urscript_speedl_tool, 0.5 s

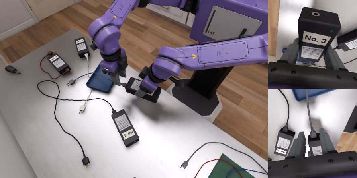R -86 473 359, 8 100 -4, 44 0 90, 36. L 4 499 327, -38 91 19, -44 0 -90, 60. Camera 594, -5 84 54, 100 6 0

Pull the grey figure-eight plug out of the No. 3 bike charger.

speedl(in_tool([-0.011, -0.001, 0.051, 0.00, 0.00, 0.00]), a=5) # right
rq_move(158) # right
speedl(in_tool([0.000, 0.000, 0.000, 0.00, 0.00, 0.00]), a=5) # left
rq_move(121) # left
